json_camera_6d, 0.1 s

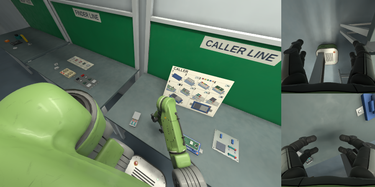R 126 212 690, 0 63 78, 49 68 -55, 55, tips 18 -36 135, 18 36 136, -18 36 136, -18 -36 136. L -492 202 671, 0 63 78, 61 -62 50, 126, tips 18 74 147, 18 -74 147, -18 -74 147, -18 74 147. Base. Camera 747, 0 -62 -78
{"right": {"position": [0.126, 0.212, 0.690], "rotation": [0.874, -0.381, 0.303, 0.486, 0.678, -0.551], "gripper": 0.055, "thumb": [0.018, -0.036, 0.135], "index": [0.018, 0.036, 0.136], "middle": [-0.018, 0.036, 0.136], "ring": [-0.018, -0.036, 0.136]}, "left": {"position": [-0.492, 0.202, 0.671], "rotation": [-0.793, -0.475, 0.380, 0.609, -0.619, 0.496], "gripper": 0.126, "thumb": [0.018, 0.074, 0.147], "index": [0.018, -0.074, 0.147], "middle": [-0.018, -0.074, 0.147], "ring": [-0.018, 0.074, 0.147]}, "base": [0.000, 0.000, 0.000]}

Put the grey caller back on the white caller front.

{"right": {"position": [0.077, 0.190, 0.708], "rotation": [0.748, -0.518, 0.415, 0.664, 0.587, -0.464], "gripper": 0.056, "thumb": [0.018, -0.036, 0.135], "index": [0.018, 0.036, 0.136], "middle": [-0.018, 0.036, 0.135], "ring": [-0.018, -0.036, 0.136]}, "left": {"position": [-0.492, 0.202, 0.671], "rotation": [-0.793, -0.476, 0.380, 0.609, -0.620, 0.495], "gripper": 0.126, "thumb": [0.018, 0.074, 0.147], "index": [0.018, -0.074, 0.147], "middle": [-0.018, -0.074, 0.147], "ring": [-0.018, 0.074, 0.147]}, "base": [0.000, 0.000, 0.000]}
